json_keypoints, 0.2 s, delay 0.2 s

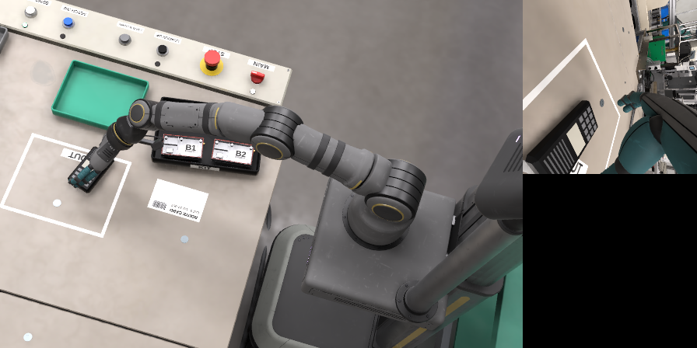R 711 23 62, 51 -16 -85, 29 96 -1, 81, tips 13 -28 92, 18 106 93, 3 106 94. Camera 303 668 1708, 1 -41 -91, -96 -26 10
{"arm": {"points": [649.8, 42.0, 163.5, 696.2, -25.2, 62.2, 725.2, 71.1, 61.6], "thumb": [12.6, -27.5, 92.2], "index": [18.1, 105.6, 93.5], "middle": [3.3, 106.2, 94.4]}}

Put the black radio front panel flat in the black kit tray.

{"arm": {"points": [653.3, 40.7, 141.0, 699.8, -26.4, 39.7, 728.8, 69.9, 39.2], "index": [18.0, 105.0, 93.5], "middle": [3.4, 105.6, 94.4]}}
